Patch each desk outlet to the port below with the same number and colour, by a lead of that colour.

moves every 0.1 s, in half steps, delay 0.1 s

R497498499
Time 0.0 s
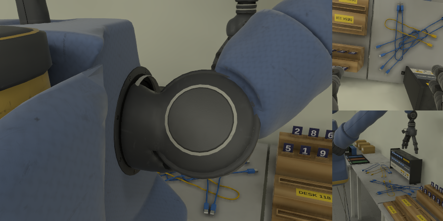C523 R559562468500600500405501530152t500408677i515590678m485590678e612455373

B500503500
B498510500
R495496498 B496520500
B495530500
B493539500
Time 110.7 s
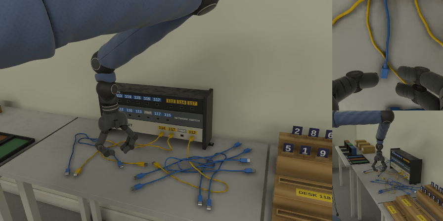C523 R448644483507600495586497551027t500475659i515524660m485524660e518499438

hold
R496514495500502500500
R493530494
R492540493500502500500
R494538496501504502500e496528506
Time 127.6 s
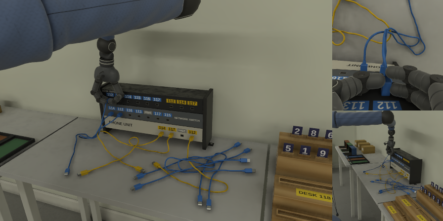C523 R430611537488599508405486529003t500485657i515506659m485514660e508502449

R509494529
hold
R509494529
hold
hold
R504494514
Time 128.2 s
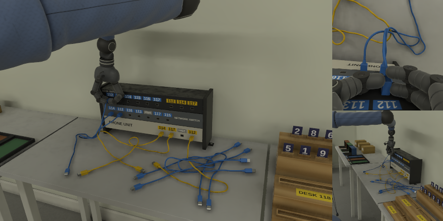C523 R430611537488599509405486529003t500484657i515506659m485514660e507503450

R499494503
R497494499
R497494499
hold
hold
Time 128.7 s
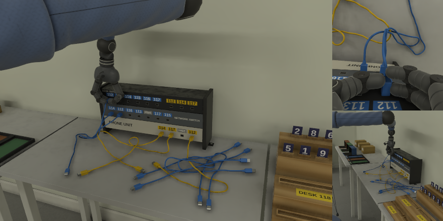C523 R430611537488599508405486529003t500485658i515506659m485514660e508503449

Rt500518489i500488492m500482491
Rt500509495i500498497m500492495
Rt500497500i500510501m500503499
R498496501t500493501i500514501m500506500
Rt500493502i500513501m500507500
Rt500494501
Rt500498500i500503500m500502500
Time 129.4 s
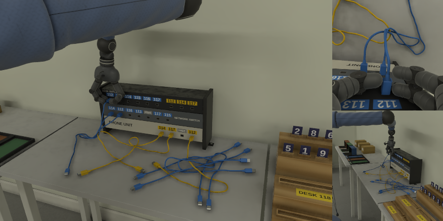C523 R430611537488599508405486529018t500479659i515518660m485519660e508502449

hold
Rt500501500i500499500m500499500
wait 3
R494486492
R488466479
R484448455t500498500i500502500m500502500e515452480
